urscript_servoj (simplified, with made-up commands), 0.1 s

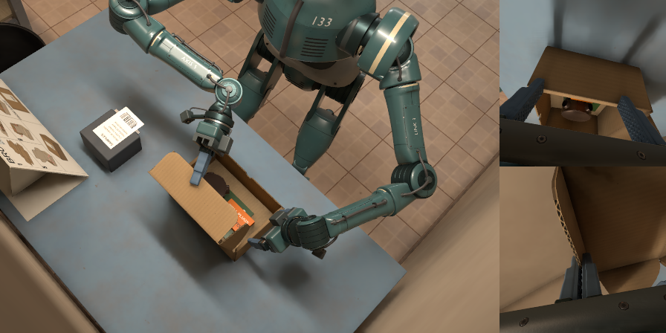R joints 93 21 -100 111 18 -74 14, 552 24 265, 91 23 -34, -36 7 -93, 2. L joints 53 44 -50 85 91 -89 -70, 490 199 93, -10 -49 -87, 98 -20 0, 100. Torso joints 373. Base. Camera 965 318 1359, -42 -18 -89, -55 83 9
right: servoj([1.6306, 0.3620, -1.7440, 1.9422, 0.3138, -1.2871, 0.2365])
right: rq_move(250)
left: servoj([0.9229, 0.7626, -0.8767, 1.4758, 1.5918, -1.5493, -1.2263])
left: rq_move(23)
set_torso([0.373])
set_base([0.000, 0.000, 0.0000])

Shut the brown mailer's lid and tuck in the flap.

right: servoj([1.5434, 0.2981, -1.9245, 1.9403, -0.1419, -1.4410, 0.3355])
right: rq_move(157)
left: servoj([0.9040, 0.7590, -0.8980, 1.4763, 1.5574, -1.5209, -1.2275])
set_base([0.000, 0.000, 0.0002])
